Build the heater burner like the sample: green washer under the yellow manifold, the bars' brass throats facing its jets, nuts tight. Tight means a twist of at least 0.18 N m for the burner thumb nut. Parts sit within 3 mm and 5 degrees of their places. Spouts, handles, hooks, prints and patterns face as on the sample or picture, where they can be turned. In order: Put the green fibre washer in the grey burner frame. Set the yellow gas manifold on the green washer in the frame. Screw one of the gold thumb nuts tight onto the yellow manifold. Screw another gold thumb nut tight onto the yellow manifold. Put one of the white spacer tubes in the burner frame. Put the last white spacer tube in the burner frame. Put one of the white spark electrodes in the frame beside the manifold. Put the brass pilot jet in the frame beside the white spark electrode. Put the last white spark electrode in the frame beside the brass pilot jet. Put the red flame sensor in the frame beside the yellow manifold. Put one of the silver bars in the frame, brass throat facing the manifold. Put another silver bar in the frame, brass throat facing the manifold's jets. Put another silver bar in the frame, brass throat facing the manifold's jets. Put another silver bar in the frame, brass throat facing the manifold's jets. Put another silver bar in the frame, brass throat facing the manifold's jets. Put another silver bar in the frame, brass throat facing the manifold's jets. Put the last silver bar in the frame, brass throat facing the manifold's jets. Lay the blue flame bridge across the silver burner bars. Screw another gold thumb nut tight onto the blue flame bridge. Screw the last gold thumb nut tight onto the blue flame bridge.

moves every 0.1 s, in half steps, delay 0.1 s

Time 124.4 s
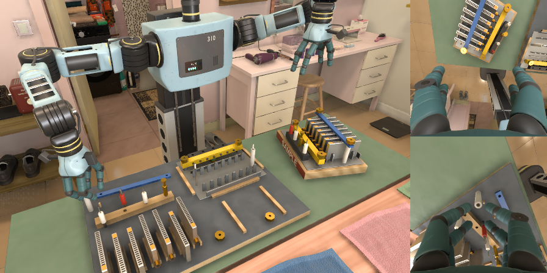C534 R421630379508600499513500599022t519481631i519519631m481519631r481481631e378567445 L586581468500600500415500447112t519566631i519434631m481434631r481566631e606552538

R500510503
R500506503t500505500i500495500m500495500
Rt500505500i500495500m500495500r500505500
Rt500505500i500495500m500495500r500505500
Rt500501500i500499500r500505500
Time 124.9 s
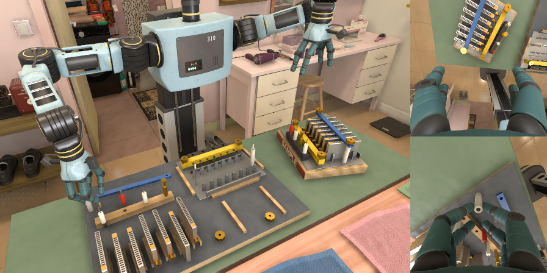C534 R421633379508600499513500599012t519486631i519514631m481514631r481486631e378567445 L586581468500600500415500447112t519566631i519434631m481434631r481566631e606552538

Rt500504498i500493497m500495498r500504498
Rt500508496i500487494m500490495r500509495
Rt500511495i500483492m500487493r500512493
R501496502r500510495
R501490502t500511496i500483493m500491496r500509496
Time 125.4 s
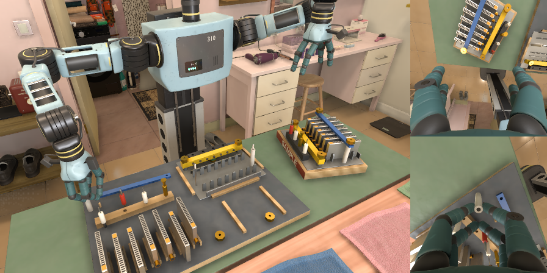C534 R421633379508600499513500599008t519488631i519512631m481506628r481494628e378567445 L586581468500600500415500447112t519566631i519434631m481434631r481566631e606552537

R501476502i500483492m500491496
R500460503
R503436503
R511418507
R536412512
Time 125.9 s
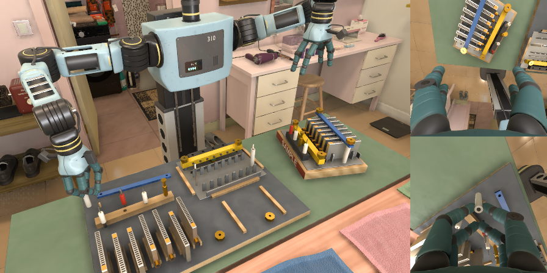C534 R421627379508600499513500599007t519489631i519512631m481505628r481494628e377567446 L586581468500600500415500447112t519566631i519434631m481434631r481566631e606552537

R564420520
R601440530
R630460537
R650474541500500500500
R654478543
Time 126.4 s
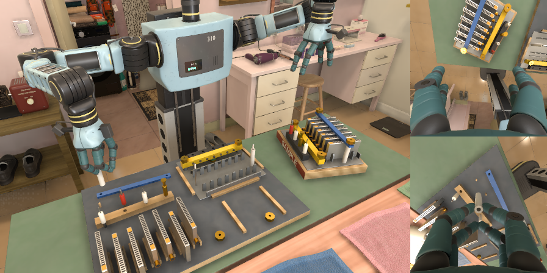C534 R436612383508600498513501599007t519489631i519512631m481505628r481494628e380567440 L586581468500600500415500447112t519566631i519434631m481434631r481566631e606552537

R655480545
R655480545e583506409 Le500500500
R656480546e597502410
R654480543e610498416
R643484542e613496429
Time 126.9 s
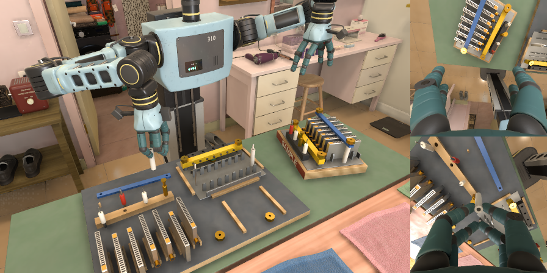C534 R473607394507600498513501599007t519489631i519512631m481505628r481494628e401569418 L586581468500600500415500447112t519566631i519434631m481434631r481566631e606552538

R625492536
R586508527
R547520515
R516522507
hold
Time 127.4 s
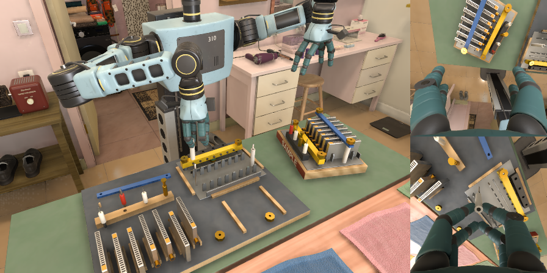C534 R494608400507600498513501599007t519489631i519512631m481505628r481494628e416570411 L586581468500600500415500447112t519566631i519434631m481434631r481566631e606552538

hold
hold
hold
R500504500502500499500
R499510498503500500500
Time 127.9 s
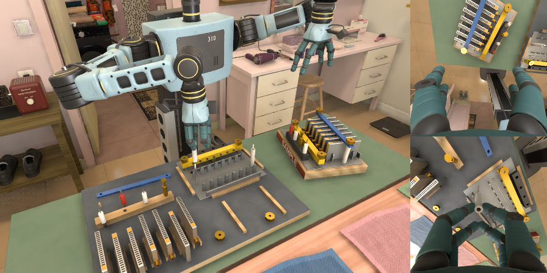C534 R494609400508600498513500599007t519489631i519512631m481505628r481494628e416570411 L586581468500600500415500447112t519566631i519434631m481434631r481566631e606552538

R499516498
R498520501
R498528501
R498538501
R498552501
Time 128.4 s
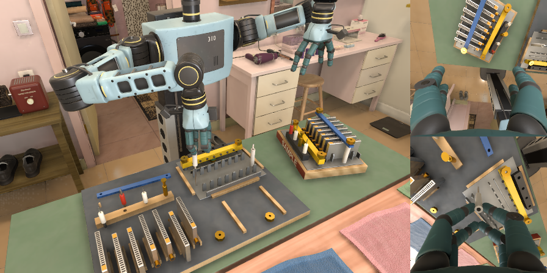C534 R494614400508600500513499599007t519489631i519512631m481505628r481494628e415572411 L586581468500600500415500447112t519566631i519434631m481434631r481566631e606552538

R498564501
R498572501
R498572501
R500562503
R500546503
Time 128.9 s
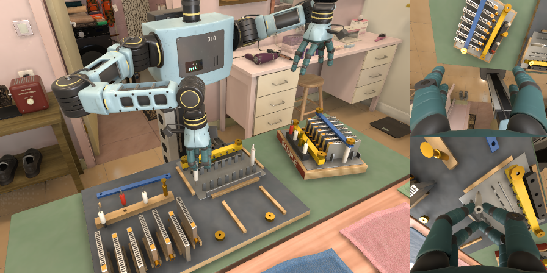C534 R494629400508600500513499599007t519489631i519512631m481505628r481494628e414577412 L586581468500600500415500447112t519566631i519434631m481434631r481566631e606552538

R500528503
hold
hold
hold
R498498501t500505498i500491497m500495498r500505498
R498496501t500501500i500501500m500499500r500499500
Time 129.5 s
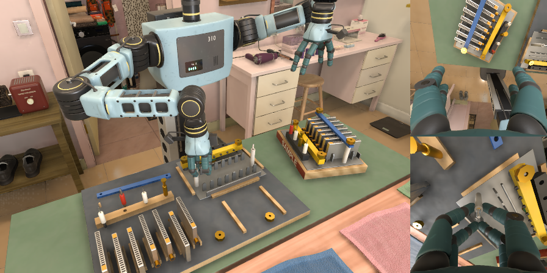C534 R495633400508600500513499599008t519489631i519512631m481506628r481494628e414578412 L586581468500600500415500447112t519566631i519434631m481434631r481566631e606552538

R498494501t500498500i500502500m500502500r500498500
R498492501t500496500i500504500m500504500r500496500
R498482501t500494500i500505500m500508501r500494501
R497470503t500495500m500509502r500493502
R497448503i500502500m500508502r500493502
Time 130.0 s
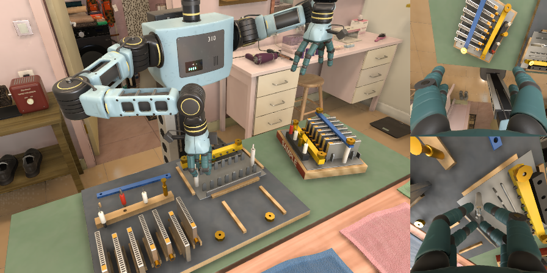C534 R494631400508600500513499599018t519483631i519517631m481511629r481489629e414577412 L586581468500600500415500447112t519566631i519434631m481434631r481566631e606552538

R492430499502498499500t500498500i500501500m500506501r500494502
R474424491502488496500m500504501
R448432478504478492500r500497501
R417460463503466487500m500502500r500498500
R391488451503456482500
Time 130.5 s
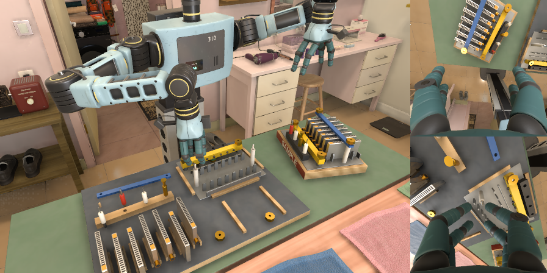C534 R487616396512599502502497600022t519481631i519519631m481518631r481482631e407573415 L586581468500600500415500447112t519566631i519434631m481434631r481566631e606552538

R376508445500450479500m500501500
R376514445500450479500
R389516452499456480500
R411518460497464484500
R441520474497476490500
